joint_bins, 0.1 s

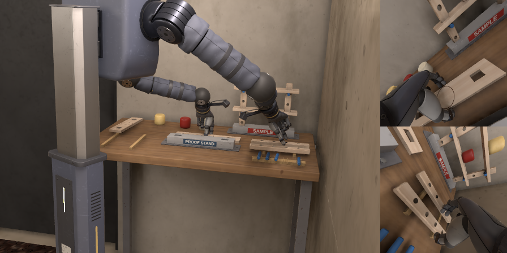R joints 43 39 -64 71 18 -41 16, 657 -321 61, 22 -45 -87, 90 44 0, 50, tips 15 14 124, 24 79 125, 6 79 125, -10 40 66, -21 39 60. L joints 43 -2 -61 48 -1 -67 81, 628 28 15, 0 0 -100, -91 -42 0, 65, tips 15 -7 124, 24 -88 126, 7 -87 125, -10 -40 66, -22 -39 60. Torso joints 828. Base. Camera -997 -1102 585, 77 58 -26, 61 -79 3

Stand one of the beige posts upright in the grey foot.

128 128 128 128 128 128 128 133 128 128 128 128 128 128 128 128 128 128 128 128 128 128 128 128 128 128 128 128 128 128 152 128 126 128 128 129 128 128 129 128 128 128 128 128 128 128 128 128 128 128
